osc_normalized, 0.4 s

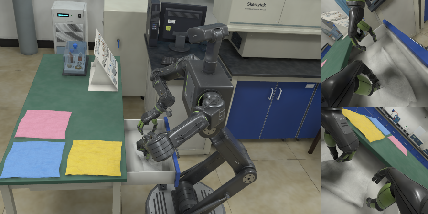R 273 -106 774, -1 0 -100, 99 13 -1, 50, tips 15 14 124, 24 80 125, 6 80 126, -10 40 66, -21 39 60. L 291 53 735, 0 -1 -100, -19 98 -1, 0, tips 14 -35 125, 19 -49 125, 8 -49 126, -10 -43 56, -22 -42 51. Base. Camera 494 1369 1918, -16 -82 -55, -99 13 9

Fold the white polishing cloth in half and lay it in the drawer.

[0.000, 0.000, 0.000, 0.000, 0.000, 0.000, -0.04, 0.000, 0.000, 0.000, 0.000, 0.000, 0.000, 0.000, 0.000, 0.000, 0.000, 0.000, 0.000, 0.000, 0.000, 0.000, 0.030, 0.035, -0.068, -0.007, -0.010, 0.064, 1.00, 0.000, 0.000, 0.000, 0.000, 0.000, 0.000, 0.000, 0.000, 0.000, 0.000, 0.000, 0.000, 0.000, 0.000, 0.000, 0.000, 0.000, 0.000]
